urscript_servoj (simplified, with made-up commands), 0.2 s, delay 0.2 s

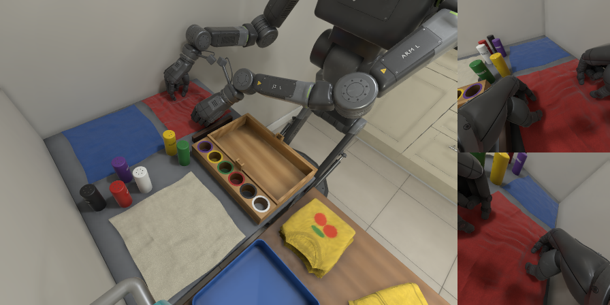R joints 2 22 8 95 25 -62 -6, 450 -369 15, 2 0 -100, 100 0 2, 13, tips 15 27 124, 15 67 126, 6 44 74, -10 40 66, -21 39 60. L joints 47 -9 -88 60 8 -48 102, 453 -227 16, 1 -46 -89, -100 0 -2, 13, tips 15 -27 125, 15 -67 126, 6 -43 75, -10 -40 66, -21 -39 59. Torso joints 397. Base. Camera 817 289 608, -45 -43 -78, -76 64 8
right: servoj([0.0402, 0.3775, 0.1360, 1.6598, 0.4354, -1.0814, -0.1063])
right: rq_move(220)
right: set_thumb([0.015, 0.027, 0.124])
right: set_index([0.015, 0.067, 0.126])
right: set_middle([0.006, 0.044, 0.074])
right: set_ring([-0.010, 0.040, 0.066])
right: set_little([-0.021, 0.039, 0.060])
left: servoj([0.8258, -0.1600, -1.5371, 1.0434, 0.1424, -0.8363, 1.7816])
left: rq_move(221)
left: set_thumb([0.015, -0.027, 0.125])
left: set_index([0.015, -0.067, 0.126])
left: set_middle([0.006, -0.043, 0.075])
left: set_ring([-0.010, -0.040, 0.066])
left: set_little([-0.021, -0.039, 0.059])
set_torso([0.397])
set_base([0.000, 0.000, 0.0000])

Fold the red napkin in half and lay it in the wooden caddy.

right: servoj([0.0372, 0.3768, 0.1362, 1.6570, 0.4358, -1.0777, -0.1082])
right: rq_move(209)
right: set_thumb([0.014, 0.023, 0.125])
right: set_index([0.015, 0.066, 0.126])
right: set_middle([0.006, 0.044, 0.075])
right: set_little([-0.020, 0.039, 0.059])
left: servoj([0.8209, -0.1616, -1.5409, 1.0366, 0.1364, -0.8334, 1.7846])
left: rq_move(205)
left: set_thumb([0.012, -0.021, 0.125])
left: set_index([0.015, -0.066, 0.125])
left: set_little([-0.021, -0.039, 0.060])
set_base([0.000, 0.000, 0.0002])
